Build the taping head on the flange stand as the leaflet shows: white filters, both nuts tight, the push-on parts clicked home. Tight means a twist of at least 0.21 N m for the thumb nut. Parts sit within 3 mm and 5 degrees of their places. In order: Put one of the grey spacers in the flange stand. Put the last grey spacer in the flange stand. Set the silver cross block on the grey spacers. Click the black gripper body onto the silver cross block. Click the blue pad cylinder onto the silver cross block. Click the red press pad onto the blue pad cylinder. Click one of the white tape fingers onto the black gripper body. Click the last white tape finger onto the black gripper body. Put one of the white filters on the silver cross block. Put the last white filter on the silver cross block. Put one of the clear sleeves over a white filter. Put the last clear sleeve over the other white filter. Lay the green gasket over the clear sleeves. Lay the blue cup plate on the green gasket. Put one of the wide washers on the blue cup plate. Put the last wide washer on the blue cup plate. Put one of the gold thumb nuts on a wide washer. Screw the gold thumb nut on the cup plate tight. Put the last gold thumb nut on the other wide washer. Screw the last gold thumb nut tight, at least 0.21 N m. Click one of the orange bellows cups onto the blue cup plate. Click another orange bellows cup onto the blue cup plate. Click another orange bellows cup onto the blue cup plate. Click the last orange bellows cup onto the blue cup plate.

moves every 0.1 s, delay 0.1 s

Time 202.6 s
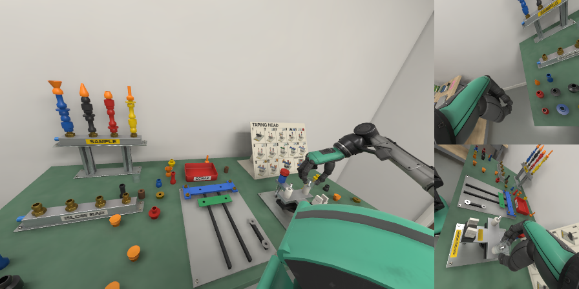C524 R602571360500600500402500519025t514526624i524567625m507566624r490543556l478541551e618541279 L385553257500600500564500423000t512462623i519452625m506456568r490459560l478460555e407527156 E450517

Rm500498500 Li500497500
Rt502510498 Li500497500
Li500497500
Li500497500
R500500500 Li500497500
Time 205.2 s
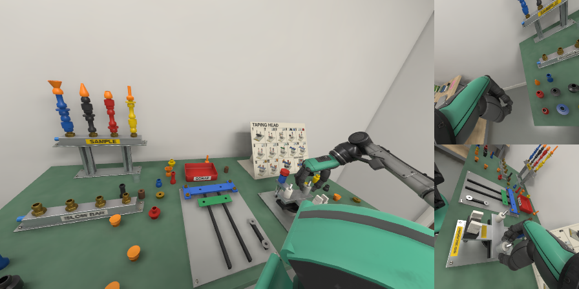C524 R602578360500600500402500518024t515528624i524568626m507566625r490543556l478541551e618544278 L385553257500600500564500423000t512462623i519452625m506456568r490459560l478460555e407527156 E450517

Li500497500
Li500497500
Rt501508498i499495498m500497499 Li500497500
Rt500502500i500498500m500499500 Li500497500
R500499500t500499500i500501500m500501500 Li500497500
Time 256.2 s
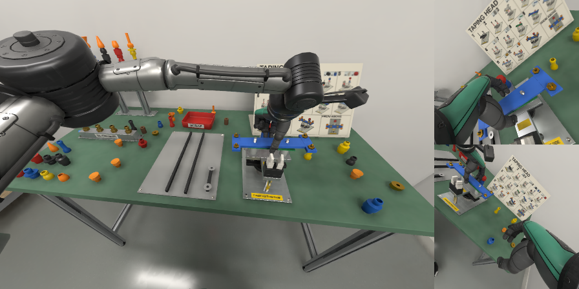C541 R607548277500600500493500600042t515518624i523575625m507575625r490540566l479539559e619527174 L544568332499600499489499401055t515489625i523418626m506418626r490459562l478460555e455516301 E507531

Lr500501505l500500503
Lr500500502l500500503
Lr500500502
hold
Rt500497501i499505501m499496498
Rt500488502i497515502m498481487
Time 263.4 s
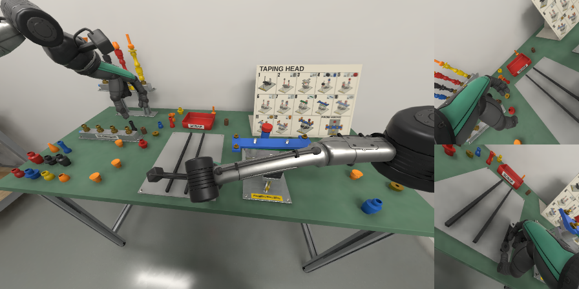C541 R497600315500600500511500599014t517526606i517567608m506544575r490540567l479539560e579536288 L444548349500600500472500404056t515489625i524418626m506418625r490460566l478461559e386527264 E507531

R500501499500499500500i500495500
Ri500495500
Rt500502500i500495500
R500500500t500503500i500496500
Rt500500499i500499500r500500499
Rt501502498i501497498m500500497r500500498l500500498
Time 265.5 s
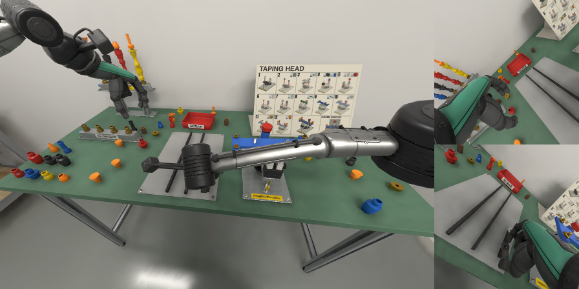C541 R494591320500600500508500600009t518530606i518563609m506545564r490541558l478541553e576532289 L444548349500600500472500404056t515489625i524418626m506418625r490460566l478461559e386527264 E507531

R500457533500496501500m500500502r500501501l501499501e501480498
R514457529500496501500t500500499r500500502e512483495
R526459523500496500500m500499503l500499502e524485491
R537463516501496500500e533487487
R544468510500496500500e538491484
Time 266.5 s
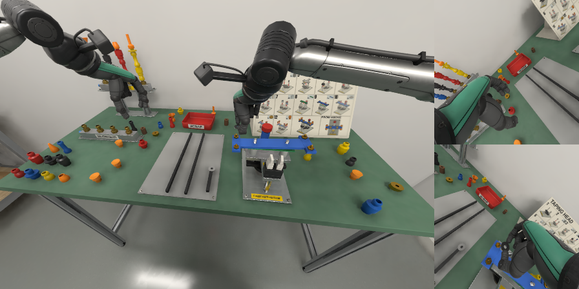C541 R529557336500600500492500600009t518529606i518562608m506544568r490542559l478540554e607523273 L444548349500600500472500404056t515489625i524418626m506418625r490460566l478461559e386527264 E507531

R554495492499496500500e537505464
R552502490500496499500
R547509490500497499500
R532516492499497500500
R516518496
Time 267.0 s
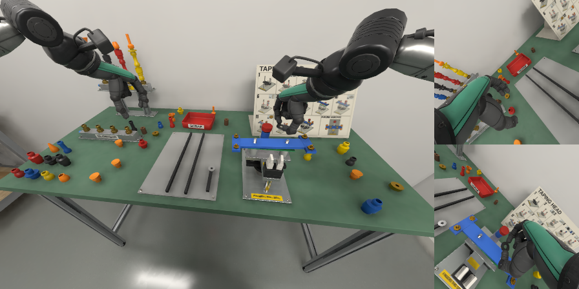C541 R553559331500600500486500599009t518529606i518562608m506544568r490542559l478540554e623528255 L444548349500600500472500404056t515489625i524418626m506418625r490460566l478461559e386527264 E507531

R505513499
R501505500
hold
hold
hold
R500502500
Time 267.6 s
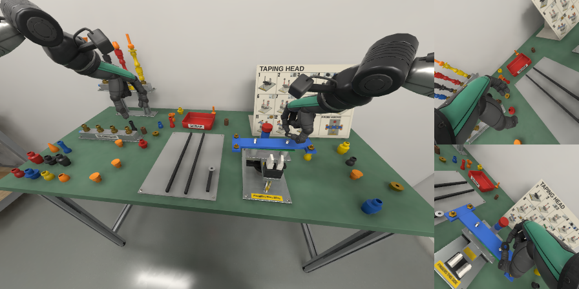C541 R555562331500600500485500599009t518529606i518562608m506544568r490542559l478540554e624529253 L444548349500600500472500404056t515489625i524418626m506418625r490460566l478461559e386527264 E507531

R501504500
R501506500
R501505500
R501505500
R501505500
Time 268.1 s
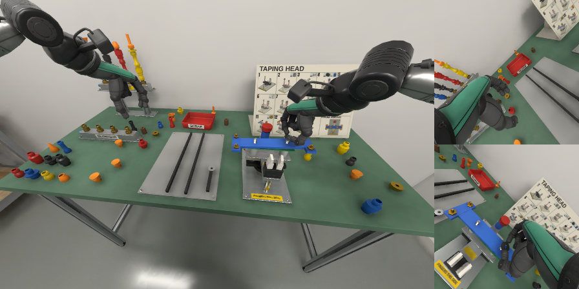C541 R555565331500600499485501599009t518529606i518562608m506544568r490542559l478540554e624530253 L444548349500600500472500404056t515489625i524418626m506418625r490460566l478461559e386527264 E507531

R501505500
R501505500
R500506500
R500506500
R500505500
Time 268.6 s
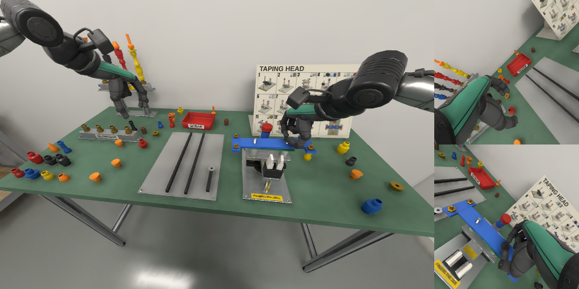C541 R555568331500600499485501599009t518529606i518562608m506544568r490542559l478540554e625531253 L444548349500600500472500404056t515489625i524418626m506418625r490460566l478461559e386527264 E507531

R500505499
R500505499
R500505499
R500506500500499500500
R500506500
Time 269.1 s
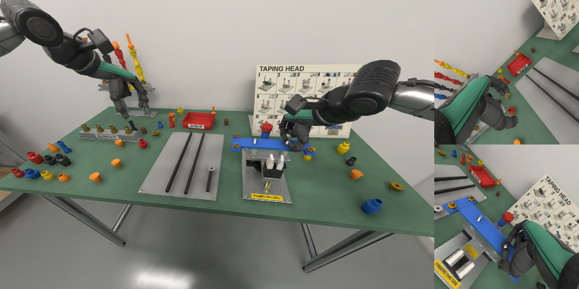C541 R556570331500600500485500599009t518529607i518562607m506544568r490542559l478540554e625532252 L444548349500600500472500404056t515489625i524418626m506418625r490460566l478461559e386527264 E507531

R500499499500500500500
hold
Rt499501500r500500501
hold
hold
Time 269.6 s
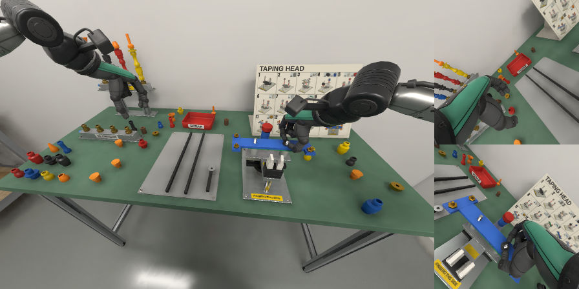C541 R555570331500600500485500599009t517529607i518562608m506544568r490542560l478540555e625532252 L444548349500600500472500404056t515489625i524418626m506418625r490460566l478461559e386527264 E507531

Rl501500500
Ri501498499
R500499501t500500499i500499500l499500500
Rt500499500i500501500l499500500
Rt500498500i500502500
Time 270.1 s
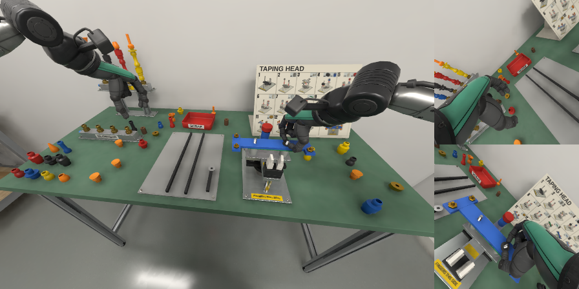C541 R555570331500600500485500599009t517529607i518563608m506544568r490542560l478540555e625532253 L444548349500600500472500404056t515489625i524418626m506418625r490460566l478461559e386527264 E507531

R500500500t500497501i500503500
Rt500494500i499507500m500500503r500500502l501500501
Rt500496500m500500505r500498503l501499503
Ri499505500m500500505r500498503
Rr500499503l501499503
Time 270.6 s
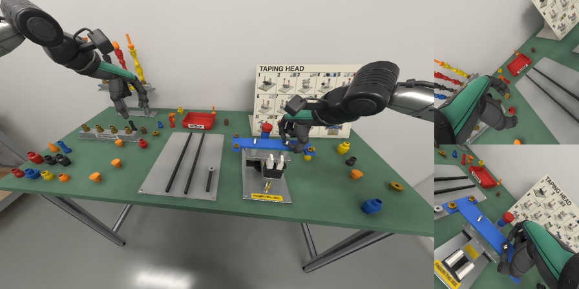C541 R555570331500600500485500599018t517523607i517569608m506543571r490540563l478540557e625532253 L444548349500600500472500404056t515489625i524418626m506418625r490460566l478461559e386527264 E507531

Ri500502500m500500502
Ri500501500r500500502
R500496499l500500501
R500485499i500499500r500500501
R493476500500501500500
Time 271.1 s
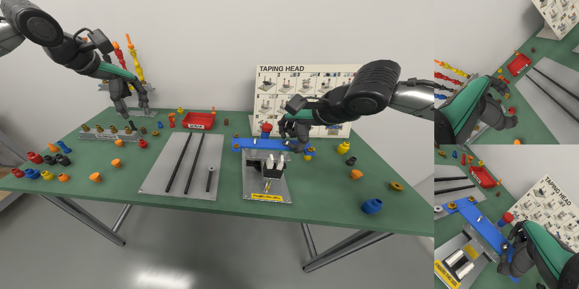C541 R555566331500600500485500599019t517523607i517571608m506543574r490540566l479539559e625532253 L444548349500600500472500404056t515489625i524418626m506418625r490460566l478461559e386527264 E507531

R477473502500502500500
R461476502500503499500
R452482503500504499500e471483536
R448488503500505500500
R447493502500505500500
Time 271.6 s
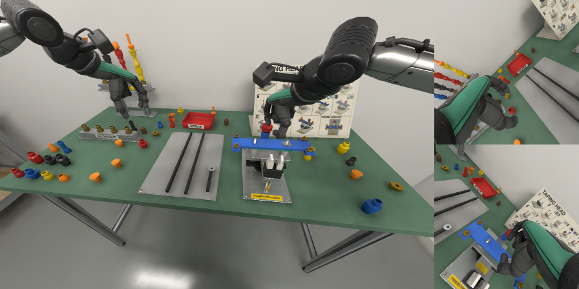C541 R536557332500600500491501600019t517523607i517570608m506543574r490540566l479539559e613525268 L444548349500600500472500404056t515489625i524418626m506418625r490460566l478461559e386527264 E507531

R447497501500504500500
R447501502501504500500e459491529
R447506502501504500500e456491526
R449512502500504500500
R452520501500504500500
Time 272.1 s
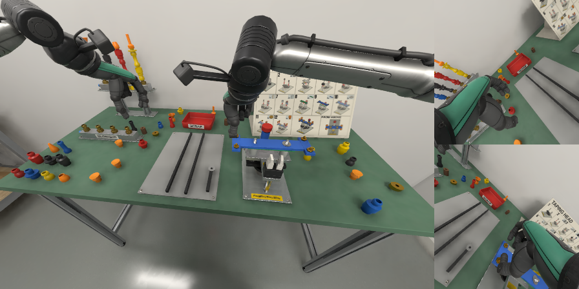C541 R506560333501600499499501600019t517523607i517570608m506543574r490540566l479539559e590521283 L444548349500600500472500404056t515489625i524418626m506418625r490460566l478461559e386527264 E507531

R459530501501504500500
R468538501501504501500
R481546500501504501500e481517508
R493550499500504500500e490518505
R503549499500504500500e499520502
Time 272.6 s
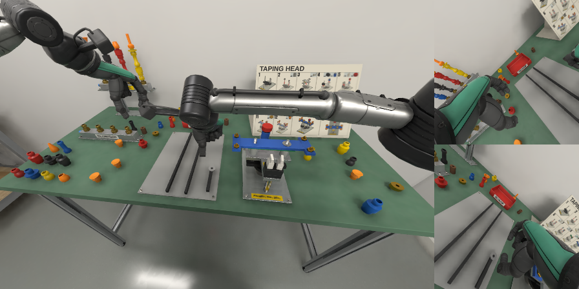C541 R494582333501600499507501600019t517523607i517570608m506543574r490540566l479539559e576528289 L444548349500600500472500404056t515489625i524418626m506418625r490460566l478461559e386527264 E507531

R509543499500504501500e505519500
R510533499501503501500
R508522499
R503510499500501500500
hold
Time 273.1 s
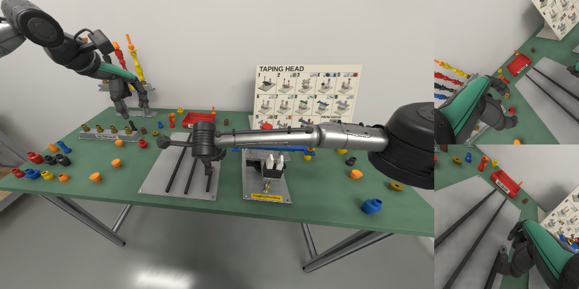C541 R498596333500600500511500599019t517523607i517570608m506543574r490540566l479539559e578536289 L444548349500600500472500404056t515489625i524418626m506418625r490460566l478461559e386527264 E507531

hold
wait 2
R501499500
R502500500
R503502500
R503503500
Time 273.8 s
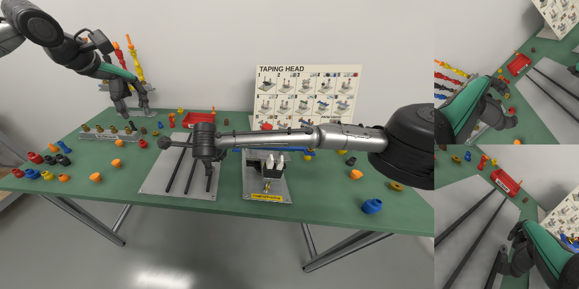C541 R498596333500600500511500599019t517523607i517570608m506543574r490540566l479539559e578536289 L444548349500600500472500404056t515489625i524418626m506418625r490460566l478461559e386527264 E507531

R503504500
R503504500500499500500
R503504499
R502504499
R501505500
